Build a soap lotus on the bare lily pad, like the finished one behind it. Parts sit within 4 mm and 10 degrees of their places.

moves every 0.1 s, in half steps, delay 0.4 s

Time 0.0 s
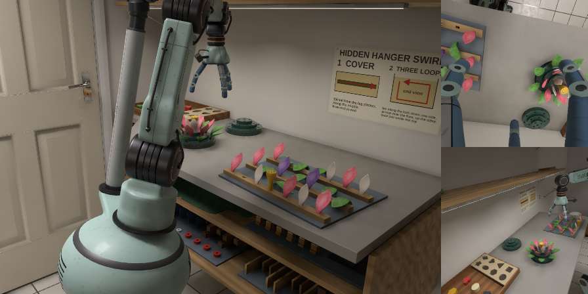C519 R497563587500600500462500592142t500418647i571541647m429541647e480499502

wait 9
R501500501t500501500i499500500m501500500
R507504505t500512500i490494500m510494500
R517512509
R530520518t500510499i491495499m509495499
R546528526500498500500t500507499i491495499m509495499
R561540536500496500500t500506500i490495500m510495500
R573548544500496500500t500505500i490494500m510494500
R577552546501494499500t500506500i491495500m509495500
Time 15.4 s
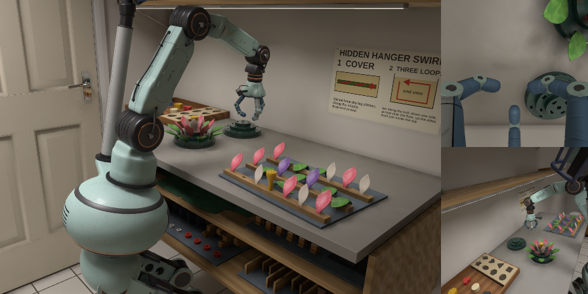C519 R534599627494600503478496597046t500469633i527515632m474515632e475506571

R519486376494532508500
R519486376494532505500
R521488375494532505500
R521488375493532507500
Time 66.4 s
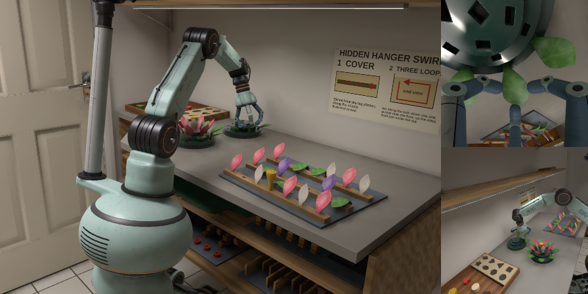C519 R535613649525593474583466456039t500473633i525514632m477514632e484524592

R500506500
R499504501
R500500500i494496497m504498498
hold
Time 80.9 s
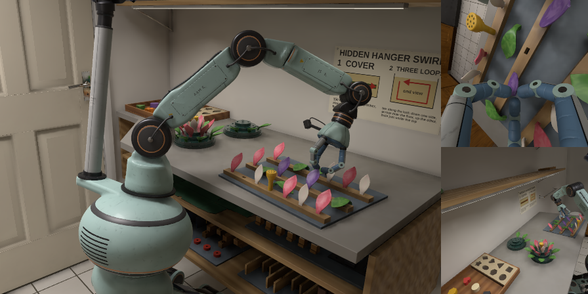C519 R575608520456585469570553547012t500486633i512507632m488507632e521525542

R447488587503496497500
R435490598506496497500
R432490603507496496500
R431488605506496495500
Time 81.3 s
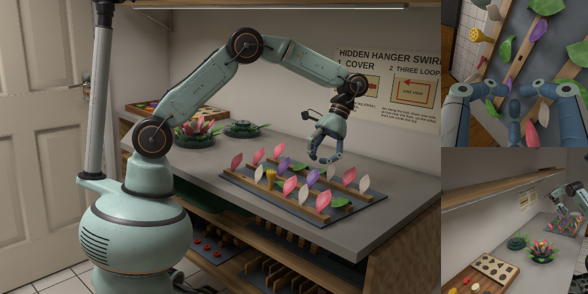C519 R571604530457585469570553548022t500481633i516509632m484509632e516521547

R434490599504496496500
R437492591504496499500
R452498569
R461504547
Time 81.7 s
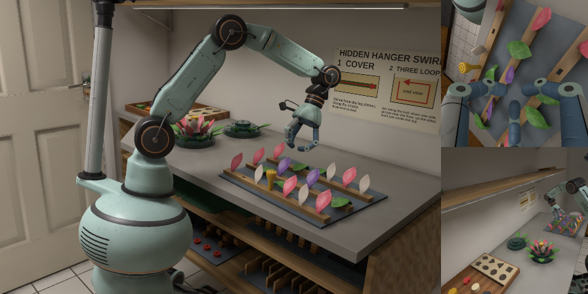C519 R559602549461587470570549551024t500480633i517510632m483510632e506515553

R472514520
R479520503
R485520495
R492514494
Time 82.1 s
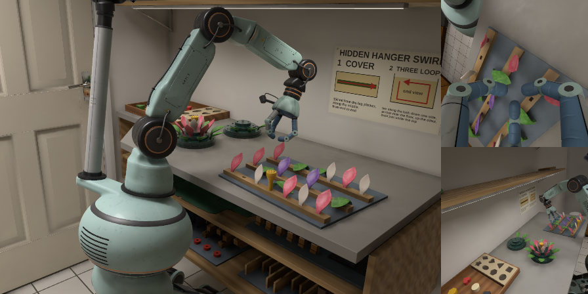C519 R546601567463588471570547554024t500480633i517510632m483510632e495510558

R496508496
hold
R500500500
hold
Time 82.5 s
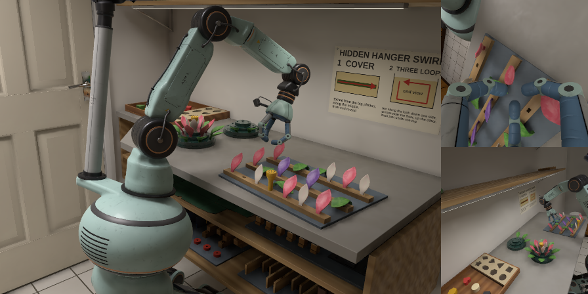C519 R542604568463588471570547554024t500480633i517510632m483510632e493509558

R500502500
R493510495500500497500
R488520490
R485526487
R482528487
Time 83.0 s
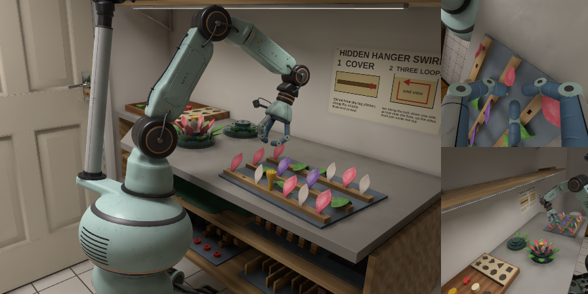C519 R542605568462588471570547554024t500480633i517510632m483510632e493509558

R485524489
R490518493
R495512494
R496506496
